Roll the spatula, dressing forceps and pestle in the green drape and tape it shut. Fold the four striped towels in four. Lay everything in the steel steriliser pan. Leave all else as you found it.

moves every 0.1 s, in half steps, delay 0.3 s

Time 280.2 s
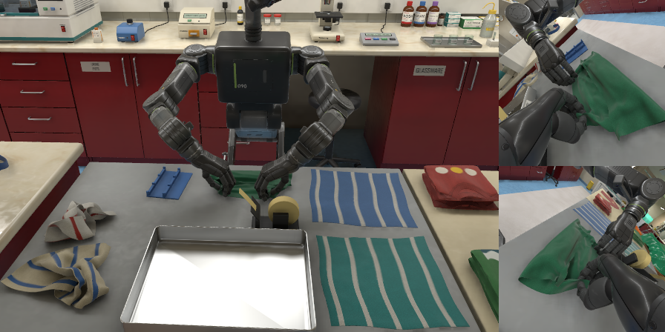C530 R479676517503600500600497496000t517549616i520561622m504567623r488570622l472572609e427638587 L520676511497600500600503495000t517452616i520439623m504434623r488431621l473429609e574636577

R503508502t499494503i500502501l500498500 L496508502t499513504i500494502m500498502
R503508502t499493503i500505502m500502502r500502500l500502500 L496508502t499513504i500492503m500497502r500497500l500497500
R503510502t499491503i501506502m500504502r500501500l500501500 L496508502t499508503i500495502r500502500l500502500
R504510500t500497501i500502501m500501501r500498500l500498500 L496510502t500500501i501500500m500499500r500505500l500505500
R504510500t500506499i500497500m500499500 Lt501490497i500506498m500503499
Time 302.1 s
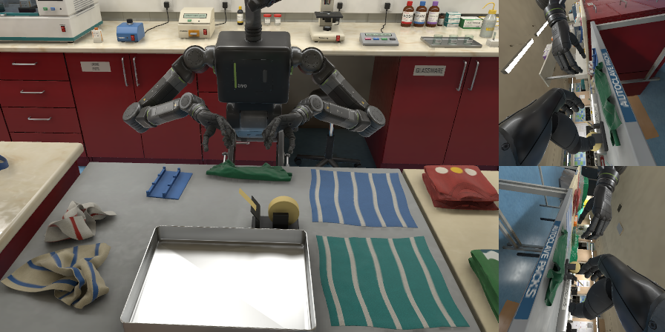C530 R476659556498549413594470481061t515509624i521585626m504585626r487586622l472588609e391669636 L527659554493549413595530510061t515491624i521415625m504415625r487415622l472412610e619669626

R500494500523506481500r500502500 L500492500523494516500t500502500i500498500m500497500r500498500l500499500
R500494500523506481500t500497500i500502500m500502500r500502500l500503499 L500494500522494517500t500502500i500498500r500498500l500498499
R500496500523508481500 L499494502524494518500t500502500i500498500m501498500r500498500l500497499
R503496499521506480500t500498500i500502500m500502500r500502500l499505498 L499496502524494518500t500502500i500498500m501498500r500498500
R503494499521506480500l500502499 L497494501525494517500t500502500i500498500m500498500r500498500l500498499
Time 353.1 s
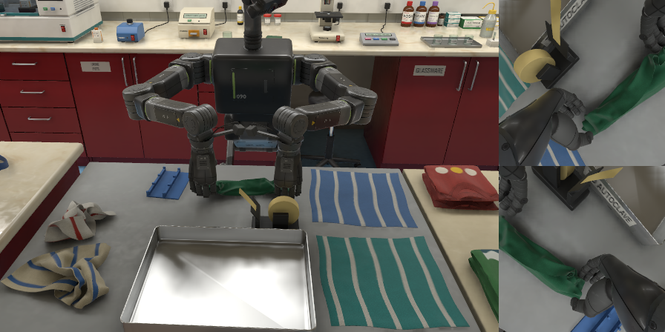C530 R474666514498580560504560420042t514518624i521576626m504575626r488576622l472578610e418621559 L527666510508580560511439579042t514481625i521425626m504425625r487424622l472423609e585621551

R498470511473500498500t500497500i500503500m500503500r500503500l500503500 L503470511472500505500t500504500i500496500m500496500r500496500l500496500
R499468513472500500500t500498500 L501468514472500505500t500502500i500499500m500498500r500498500l500499500
R500468516470500499500t500497500i500503500m500503500r500503500l500502500 L502468517472500505500t500504500i500497500m500496500r500496500l501497500
R499468518471500497500 L503468518473500503500t500502500m500498500r500498500
R499468518476500498500t500497500i500502500m500502500r500502500l500502500 L502468517475500504500t500503500i500497500m500498500r500497500l500497500
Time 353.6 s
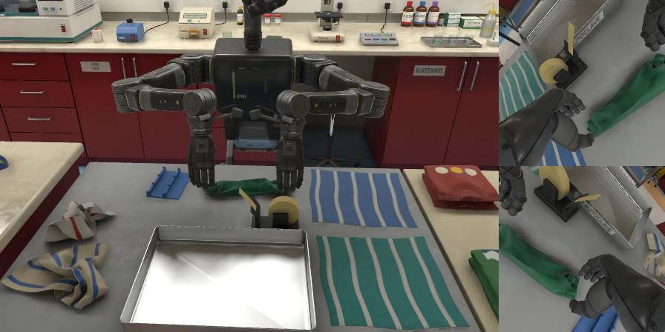C530 R473660514498592538504538408051t515514624i521580626m504580626r488581622l472583610e409618563 L527660511505592538512462591051t515486625i521420626m504420625r487420622l472417610e595618555

R500472516479500500500i500502500m500502500r500502500 L500472516479500504500m500498500
R499478513484502500500 L502478513485500503500
R501484510488500500500 L501484510490500501500
L500490507
R501496503498500499500 L500496504497500501500
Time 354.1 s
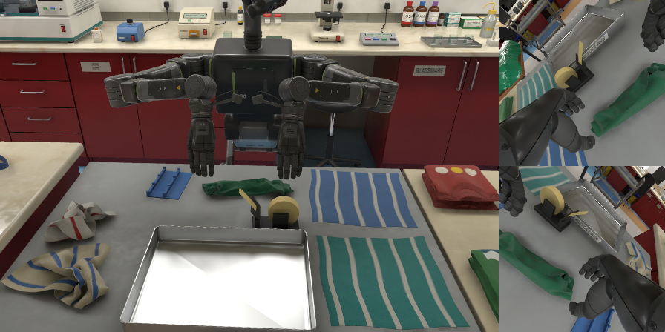C530 R473654517499598518505518402058t515510624i521583626m504583626r487584622l472586610e402615568 L528654514502598518513482597058t515490625i521417626m504417625r487416622l472414610e602616559

hold
hold
hold
L501498503
L500498507 B502500500
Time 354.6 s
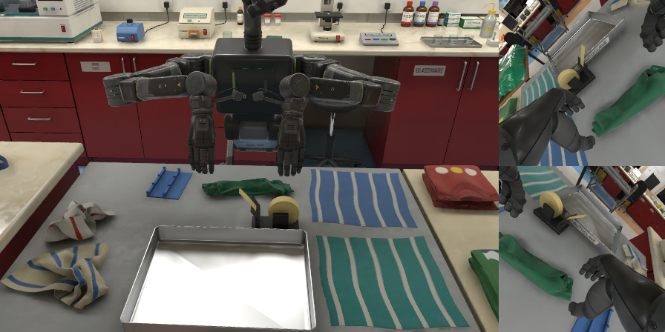C530 R473652518500599514504514401059t515510624i521584626m504584626r487585622l472586610e401615569 L528652515501599514513486598058t515490625i521417626m504416625r487416622l472414610e604616560

L500498512 B505500500
L500498516 B508500500
L501498522 B510500500
R499498502 L501498526 B512500500
L501498531 B513500500
L502498533 B514500501
L502496536 B515499501
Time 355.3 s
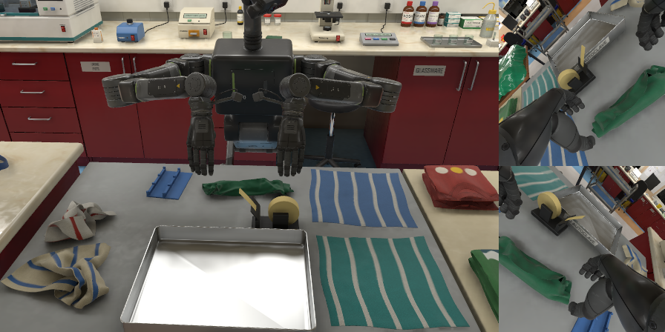C530 R473652515500599514504514401059t515510624i521584626m504584626r487585622l472586610e401615566 L528652514501599514513486598058t515490625i521417626m504416625r487416622l472414610e605616557

L503496534e506492506 B515499500
L502498533e504492505 B515500500
L502498533e504492505 B515500500
L503498532e507500504 B514500500
L502498529e501500503 B512500500
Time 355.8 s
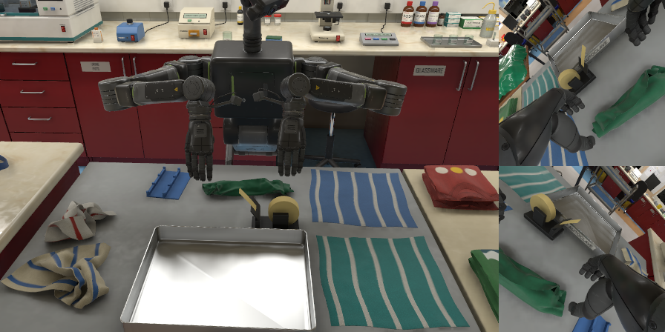C530 R473652507500599514504514401059t515510624i521584626m504584626r487585622l472586610e400615558 L528652514501599514513486598058t515490625i521417626m504416625r487416622l472414610e606615551

L501498526e499500502 B510500500
L501496522 B508500500
L501498514 B506500500
L499498509
hold
